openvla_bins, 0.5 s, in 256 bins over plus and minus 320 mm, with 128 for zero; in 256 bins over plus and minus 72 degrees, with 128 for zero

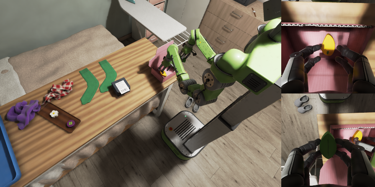R 368 -313 1297, -14 47 87, -78 49 -39, 34, tips 18 -25 146, 18 25 146, -18 24 146, -18 -25 146. L 212 -214 1323, -12 45 88, -78 51 -36, 41, tips 19 29 146, 18 -28 146, -18 -29 147, -18 29 147. Base. Camera 1057, 5 -53 -85

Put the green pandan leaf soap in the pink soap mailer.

105 137 130 128 128 128 40 128 128 128 128 128 128 128 128 128 128 128 128 126 129 93 124 144 159 102 128 129 128 128 127 128 128 127 128 128 129 128 128 128 128
